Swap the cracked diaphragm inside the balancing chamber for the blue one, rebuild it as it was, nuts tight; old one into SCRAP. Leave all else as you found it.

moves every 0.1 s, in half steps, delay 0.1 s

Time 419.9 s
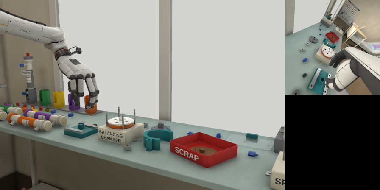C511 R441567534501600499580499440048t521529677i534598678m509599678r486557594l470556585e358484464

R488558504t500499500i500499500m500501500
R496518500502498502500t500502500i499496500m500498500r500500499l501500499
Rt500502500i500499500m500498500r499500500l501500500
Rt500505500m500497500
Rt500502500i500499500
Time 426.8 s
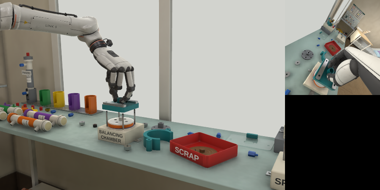C511 R481555519499600500583500445016t522547677i534585678m509585678r486561579l469560572e371487467

R496500498500498500500
R496504498
R498508498
R500508498
R500508500
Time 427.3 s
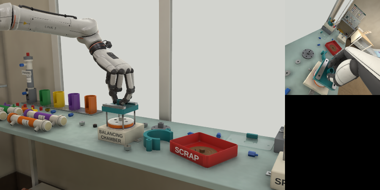C511 R481557519499600500584500445016t522547677i534585678m509585678r486561579l469560572e371487467

R498508500
R498508498
R498506498
R498506498
R498508500
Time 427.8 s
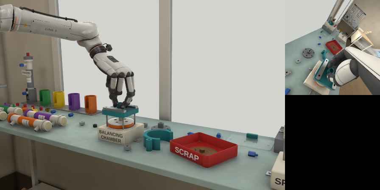C511 R481561519499600500584500445016t522547677i534585678m509585678r486561579l469560572e371487467

R498508498
R498508498
R498506498
R498508500
R498508500
